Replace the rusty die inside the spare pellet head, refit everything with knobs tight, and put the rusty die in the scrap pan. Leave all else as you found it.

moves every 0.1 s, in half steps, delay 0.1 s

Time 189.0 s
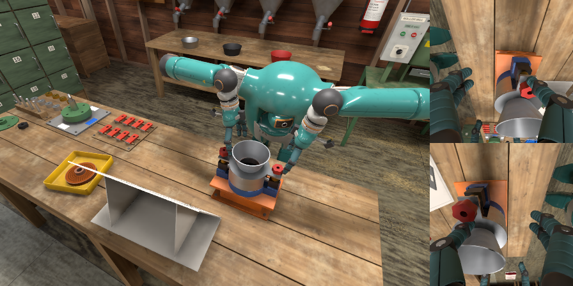C541 R520632405519598491543500590098t500443646i512558647m488558647e458586465 L563633384481598509457501410097t500556646i512442647m488443647e648579381

R460502510t500494498 L461500511t500508499
R463500521 L465498522t500502500
R474500527t500505501 L474498527t500498500
R484498531t500508502 L484500531t500494501
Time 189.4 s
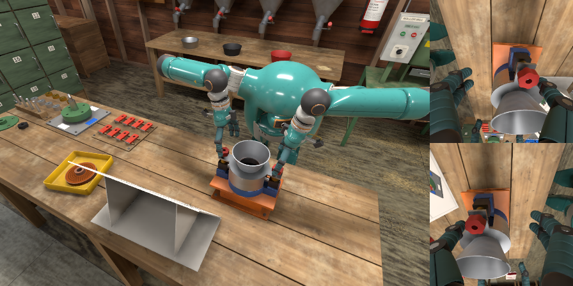C541 R512632407519598491544500590110t500430643i512558647m488558647e455587469 L555633386481598509457500410110t500570644i512442647m488443647e641578380

R492498530t500511502 L494500532t500491502
R505500528t500512503 L505500528t500489502
R516500522t500513503 L516500522t500488502
R526500512t500512502 L525500511t500488502
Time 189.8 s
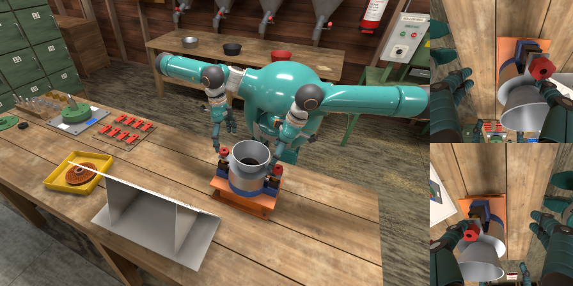C541 R510632413518598490545500589105t500435644i512558647m488558647e452588474 L553633392481598509455500411107t500566644i512442647m488443647e639577380

R534500500t500511502 L533502499t500489502
R540500487t500510501 L537502487
R538502477t500503501 L535504478
R526502470t500498500 L526504470t500503500
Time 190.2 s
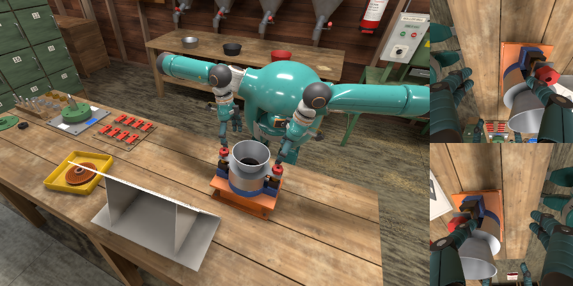C541 R517632413518598490545500589090t500450646i512558647m488558647e454587472 L560632392481598509455500411091t500551646i512442647m488443647e644577381

R515502468t500494500e516496472 L516502466t500506500
R505502470t500491499e513496479 L505502467t500509499
R495502472t500489499e507502485 L495502469t500512499
R481502476t500488499e501504496 L483502474t500514498
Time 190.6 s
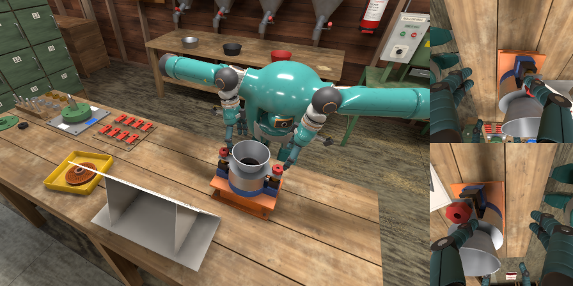C541 R521632407519598491544500590090t500450647i512558647m488558647e457586465 L564633387481598509456500410089t500549647i512442647m488443647e648579381

R471502485t500488498e496504505 L472500486t500515498e476494497
R466502497t500489498e490504515 L463500500t500514498
R460502510t500492498e486504522 L461500511t500509498
R460500521e482504530 L465498522t500502499
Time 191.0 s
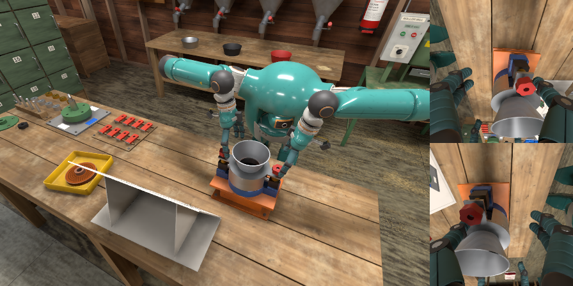C541 R516633404519598491543500590106t500434644i512558647m488558647e457587465 L559633384481598509457500410107t500566644i512442647m488443647e645579380

R471500528t500504501e482502532 L472498529t500497500
R484500531t500508502 L482498530t500494502
R494500532t500510502 L492500530t500491502
R505500528t500512502 L505500528t500489503
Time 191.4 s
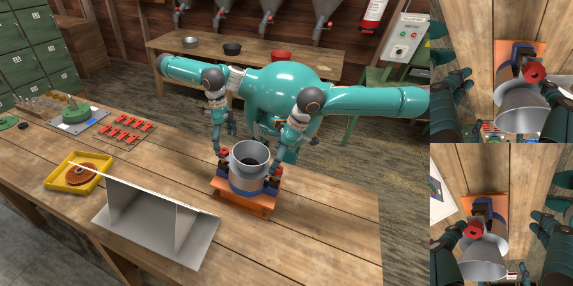C541 R510633410519598490544500590110t500431643i512558647m488558647e453588472 L553633389481598509456500410110t500570643i512442647m488443647e639577380

R516498522t500514503 L516500522t500488503
R526498512t500513502 L525500511t500488503
R534500500t500512502 L534502500t500489502
R542500488 L537504487
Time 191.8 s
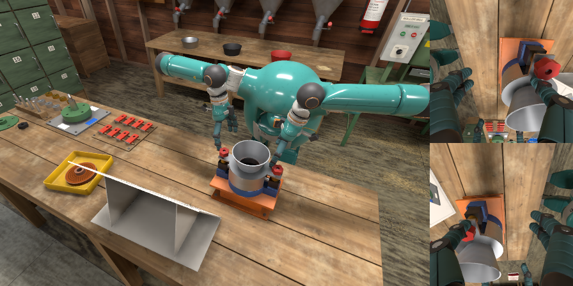C541 R512633414518598490547500589099t500441645i512558647m488558647e453587474 L556633393481598509455500411098t500558646i512442647m488443647e641576381

R538502477 L537504476
R525502471t500498500 L526504470t500503499
R515502468t500494500e516496472 L515502468t500506499
R503502469t500492500e514496478 L505502467t500509499
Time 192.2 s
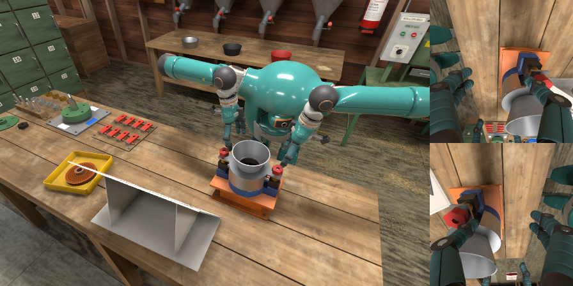C541 R520633410518598491545500590089t500451646i512558647m488558647e456587468 L563633389481598509455500410089t500548647i512442647m488443647e648578381

R494502471t500489499e507502485 L496502468t500512499
R483502477t500488499e501504496 L484502476t500515498
R472502486t500488498e496504505 L472502486t500516498
R464502498t500489498 L463500500t500514498
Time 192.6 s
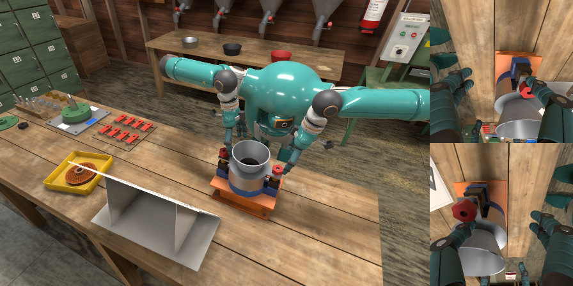C541 R520633406519598491543500590094t500446647i512558647m488558647e458587464 L563633384481598509457500410093t500552646i512442647m488443647e648580381

R459502507t500492498 L461500508t500509498
R470500511 L472498510
Rt500504501 Lt500498500
Rt500507501 Lt500495501
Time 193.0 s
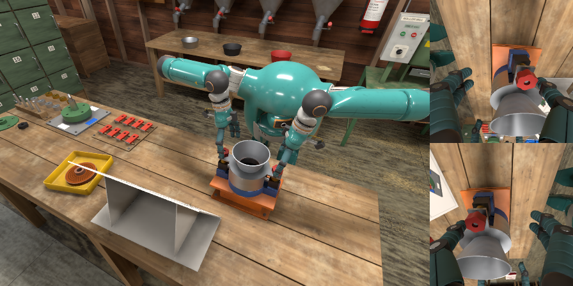C541 R513633406519598491544500590109t500431643i512558647m488558647e456588467 L556633385481598509457500410109t500569643i512442647m488443647e642579380

Rt500509502 Lt500493502
R498500506t500511502 L499500504t500492502
R490498515t500512502 L490500515t500491502
R483498525t500513502 L483500525t500489502
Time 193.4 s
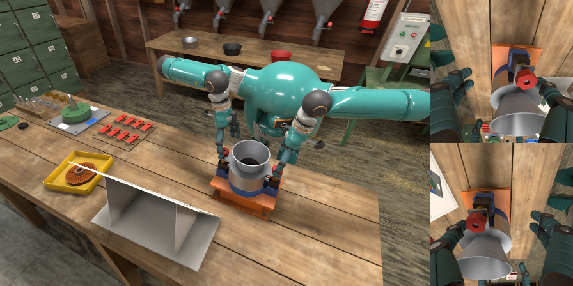C541 R513633406519598491544500590108t500433644i512558647m488558647e455588468 L556633385481598509457500410108t500567644i512442647m488443647e642579380

R485500532t500515502 L485500532t500488503
R495498536t500516503 L495500536t500486503
R508498531t500516502 L508502531t500486503
R519500521t500514502 L519502521t500487502
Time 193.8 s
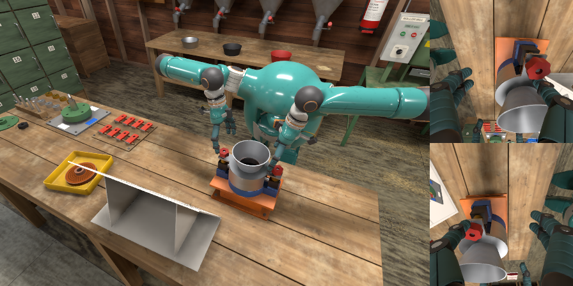C541 R510633412519598490545500589101t500440645i512558647m488558647e453588473 L553633391481598509455500410101t500561645i512442647m488443647e639578380

R528500511t500510501 L525502508e520494507
R531500501t500504501 L530502499t500496500
R529500491t500496500 L532502488t500500499
R526500483t500492499e514494475 L528502480t500504499
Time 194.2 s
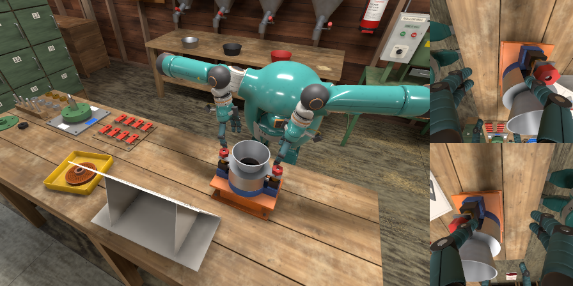C541 R516633413518598491545500590090t500451647i512558647m488558647e453588472 L558634393481598509455500410090t500549647i512442647m488443647e643577381

R522500474t500490499e515494473 L522500474t500507499
R516502469t500488498e515496473 L516500469t500510499
R505502467t500486498 L505502467t500511499
R492502469t500486498 L493502468t500514499
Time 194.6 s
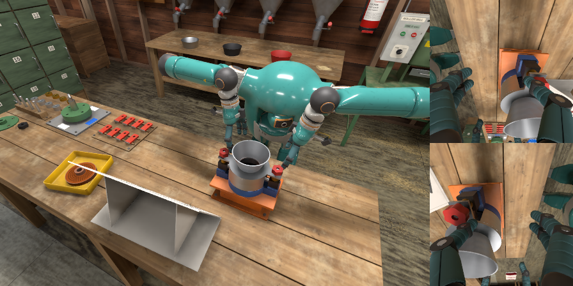C541 R521633409519598491544500590093t500448646i512558647m488558647e457586466 L563634388481598509456500410089t500549646i512442647m488443647e648579381

R479504479t500488498 L481500476t500516498
R471504488t500491498 L471500485t500517498
R464502498 L462498499t500517497
R459504504 L455498506t500519497
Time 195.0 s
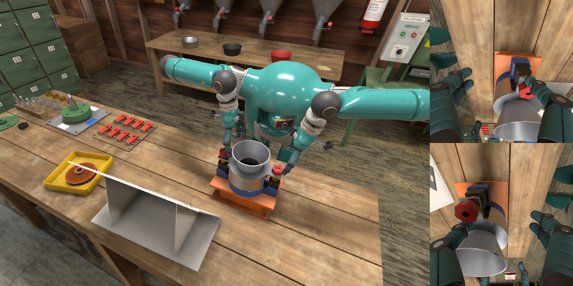C541 R519633405519598491543500590100t500440645i512558647m488558647e457587464 L563634384482598509458501409091t500551646i512442647m488443647e647579381

R461504506 L457498507t500521497
Lt500521496
Rt500495499 Lt500520496
Lt500520496
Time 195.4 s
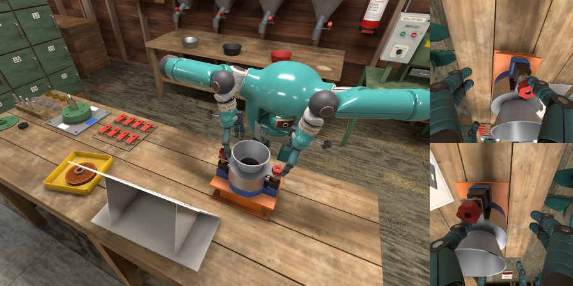C541 R518633405520598491540500592102t500438645i512558647m488558647e456588466 L562634384483598509461501408096t500555646i512442647m488443647e644579380

R469504502t500503500i500496500m500496500 L465498504t500506499i500504500m500503500
R480502499t500513500i500489500m500488500 L479496500t500492500i500511500m500511500
R492498493t500513500i500489500m500488500 L494492498t500491500i500511500m500511500
R494482495t500511500i500489500m500488500 L508480497t500504500i500511500m500511500
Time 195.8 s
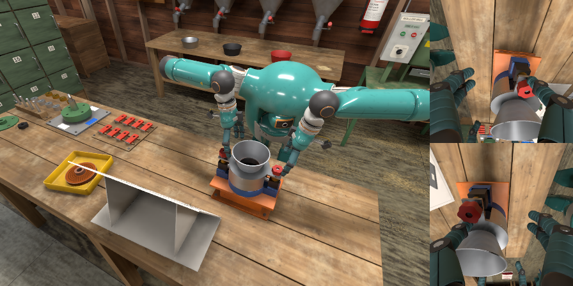C541 R518633404519598491540500592091t500443645i512552647m488551647e457588465 L561634384482598509461501408087t500552646i512448647m488448647e645579380

R493468496500504503500t500508500i500489500m500488500e511480496 L517468496499508502500i500512500m500511500
R481470489501478511500t500507500i500488500m500488500e519480484 L498472487497490492500i500512500m500512500
R473486476503452518500t500507500i500488500m500489500 L468484475494472482500i500512500m500512500
R468500467504442522500t500508500i500495500m500495500 L449496467494464479500t500491500i500502500m500502500
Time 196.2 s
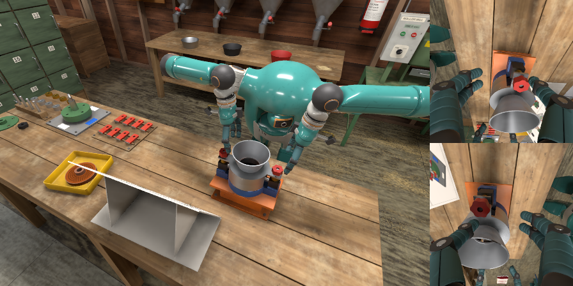C541 R516628403516598493534501594071t500452645i512540647m488539647e459585463 L562629382483598507462500408080t500557646i512460647m488460647e646578381

R466504466504440522500t500509500i500495500m500496500 L448502468494462479500t500478499i500509499m500509499e411476502
R477512475501454517500t500511500 L460510476494470482500t500488500i500503500m500503500e428484504
R486520485501470511500t500506499i500493499m500493499 L473518485496478489500t500488500e451494502
R492524493500486506500t500502500i500499500m500499500 L487524491498488496500t500497500i500502500m500502500e476504497
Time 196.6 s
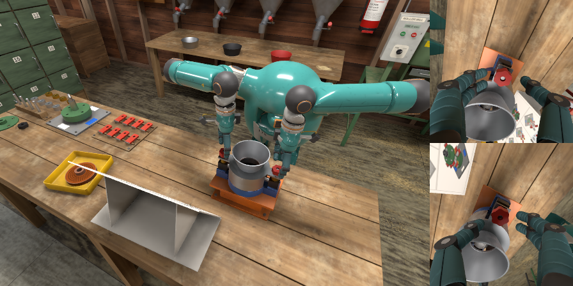C541 R509630396502600500491500600052t500464646i512533647m488533647e464586455 L552630375499600501489501401057t500542646i512468646m488468647e628573381

R497524497t500505499i500496499m500496499 L495524496t500485498i500511498m500511498
R500514500t500502500i500502500m500502500 L500516500t500497500i500499500m500499500
R500504500500500500500 Lt500498500i500499500m500499500
Lt500501501i500494501m500494501
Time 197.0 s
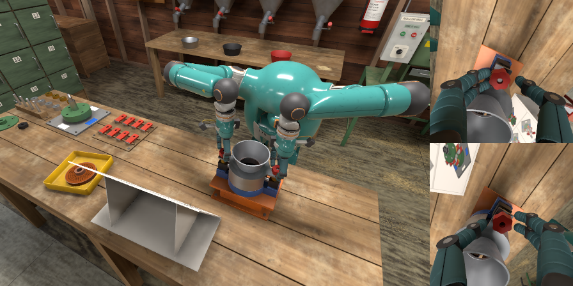C541 R509633395500600500487500599046t500467645i512530646m488530646e464588454 L551634374500600500493500400044t500533645i512472646m488472646e625574381

Lt500499500
Rt500503500i500496500m500497500 Lt500496500i500504500m500504500
Rt500504500m500496500 Lt500494500
Ri500495500 Lm500505500
Rt500504500i500495500m500496500 Lt500494500i500505500m500505500
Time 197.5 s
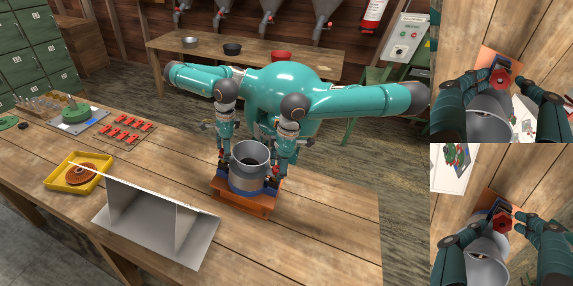C541 R509633395500600500486500599045t500468645i512530646m488530646e464588454 L551634374500600500493500400045t500532646i512470647m488470647e626574381

Rt500504500i500496500m500496500 Lt500494500i500505500m500505500
Rt500504500i500496500 Lt500494500i500505500m500505500
Rt500504500i500496500m500496500 Lt500494500i500505500m500505500
Rt500504500i500496500m500496500 Lt500494500i500499500m500505500
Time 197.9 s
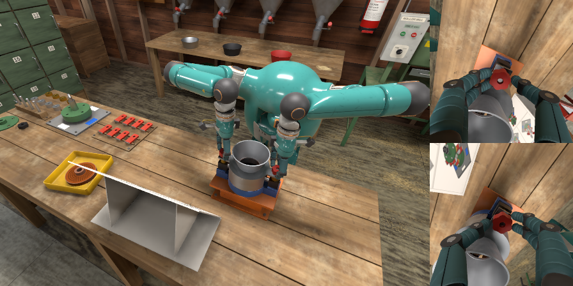C541 R509633395500600500487500599034t500473645i512525646m488525646e464588454 L551634374500600500493500400031t500524646i512476647m488477647e626574381

Rt500504500i500496500 Lt500494498i500504499m500504499
Rt500501500i500501500m500496500 Lt500484493i500513496m500512496
Rt500509497i500493498m500493498 Lt500479490i500518494m500516494
Rt500520492i500484494m500485495 Lt500480491m500516494
R500500500500504500500t500528487i500477491m500479492 L500500500498504499500t500479491i500517494m500517494
R500500500500526500500m500479492 L500500500498518499500
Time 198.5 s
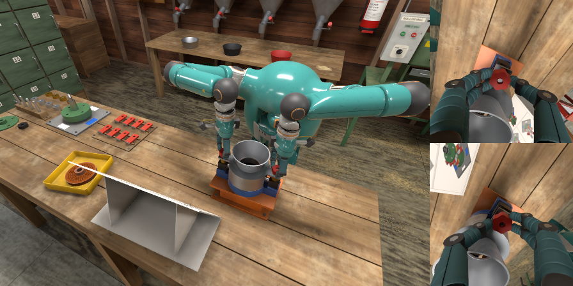C541 R509633395500600500486500599026t500478645i512521646m488522646e464588454 L551634374500600500493500400025t500521645i512478646m488479646e626574381

R500500500500550500500t500527488i500478492m500478492e502490504 L500500500500534500500
R500500500500562500500i500479492 L500500500500542500500t500478491i500518494m500518494
R503500500499560502500 L500500500500540500500t500476489i500521493m500519493
R503500500499538502500i500481493m500477491 L503500500500526500500t500473487i500523491m500521492
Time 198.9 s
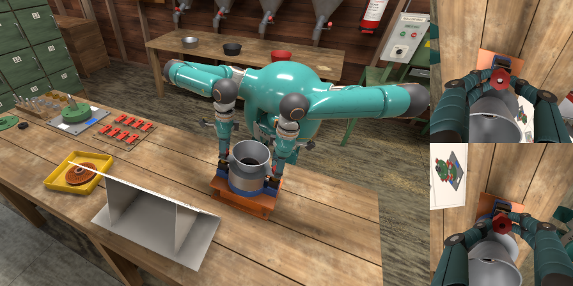C541 R508634395500600500517500598024t500479644i512519646m488522646e464587454 L551634374500600500472500404025t500521645i512478646m488480646e625576380

L504500498t500472486i500525490
Li500526490
hold
Rt500520491i500487495m500481493 Lt500478490i500520493m500514494
Rt500507498i500496499m500493499 Lt500492497i500507498m500505498
R505498497t500499500i500501500m500501500 L507498498500502500500t500501500i500499500m500499500
R505498497498504499500t500498500i500502500m500502500 Lt500502500i500498500m500498500
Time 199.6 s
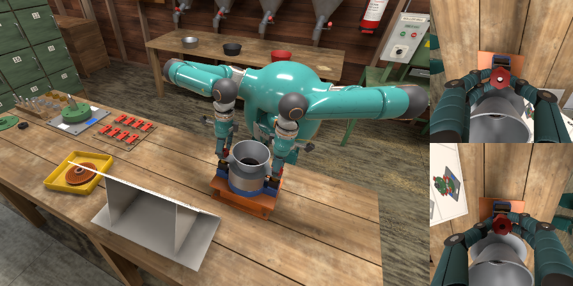C541 R508634395499600500532500595025t500478644i512518646m488523646e465587454 L550634375500600500462500408024t500521645i512477647m488481646e625576380

Rt500497500i500503500m500503500 Lt500503500i500497500m500497500
R504498498500502500500t500496500i500503500m500503500 L504498498500502500500t500503500i500496500m500496500
R502498501500502500500t500487501i500515500m500511500 L505498497t500513500i500489500m500486500
R486492507500504500500t500481501i500525500m500517500 L519492490500502500500t500521500i500482500m500475499
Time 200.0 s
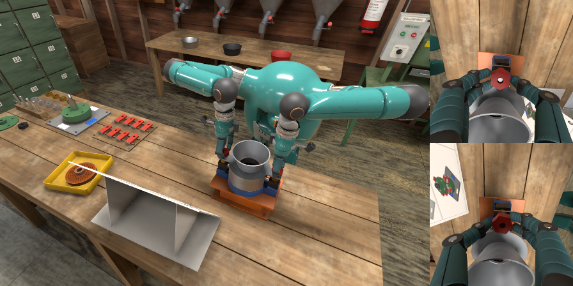C541 R508633395500600500534500594031t500476645i512522646m488526647e465586454 L551634375500600500461500408031t500524645i512474647m488478646e625576380

R467484517500508500500i500521500e484490528 L534486485500504500500t500517500i500486500m500477499
R451476529500512500500i500511500e475486544 L551476481500504500500m500488500
R442468542500512500500i500502500 L568468482500506500500m500498500
R452460562500510500500 L579460500
